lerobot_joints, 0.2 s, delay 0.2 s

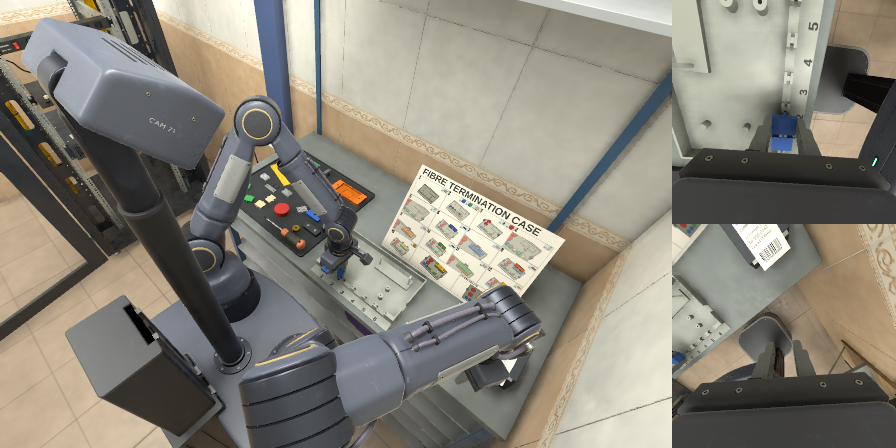R joints 12 -18 -13 115 -23 75 9, 242 -400 251, 0 0 -100, -50 -86 0, 26. L joints -29 44 9 115 -37 40 -20, 338 -4 46, -1 1 -100, -100 -2 1, 33. Torso joints 574. Base. Camera -74 -364 902, 48 44 -76, 69 -72 2
{"right_j1.pos": 12.4, "right_j2.pos": -17.9, "right_j3.pos": -13.4, "right_j4.pos": 114.5, "right_j5.pos": -23.0, "right_j6.pos": 75.0, "right_j7.pos": 9.2, "right_grip.pos": 23, "left_j1.pos": -28.5, "left_j2.pos": 44.2, "left_j3.pos": 9.1, "left_j4.pos": 115.5, "left_j5.pos": -36.9, "left_j6.pos": 39.6, "left_j7.pos": -20.2, "left_grip.pos": 30, "t1.pos": 573.7, "forward.pos": 0.0, "left.pos": 0.0, "turn_left.pos": 0.0}

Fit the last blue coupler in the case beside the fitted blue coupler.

{"right_j1.pos": 12.4, "right_j2.pos": -17.9, "right_j3.pos": -13.4, "right_j4.pos": 114.5, "right_j5.pos": -23.0, "right_j6.pos": 75.0, "right_j7.pos": 9.2, "right_grip.pos": 23, "left_j1.pos": -29.2, "left_j2.pos": 45.5, "left_j3.pos": 7.9, "left_j4.pos": 115.9, "left_j5.pos": -38.2, "left_j6.pos": 37.7, "left_j7.pos": -19.0, "left_grip.pos": 21, "t1.pos": 573.8, "forward.pos": 0.0, "left.pos": 0.0, "turn_left.pos": 0.0}
